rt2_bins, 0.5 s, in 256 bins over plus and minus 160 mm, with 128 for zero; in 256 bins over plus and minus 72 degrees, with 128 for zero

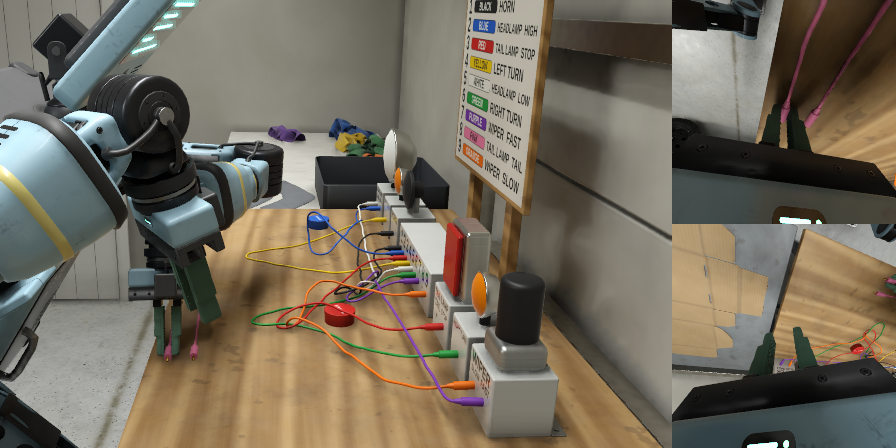R 369 -394 221, 23 14 -96, -49 87 1, 26. L 282 -87 15, 2 -34 -94, 100 7 0, 10. Base. Camera 448 -1074 519, 8 95 -30, 100 -8 3

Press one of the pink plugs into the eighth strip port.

0 128 128 128 128 128 128 194 150 138 174 128 128 139 254 128 128 128
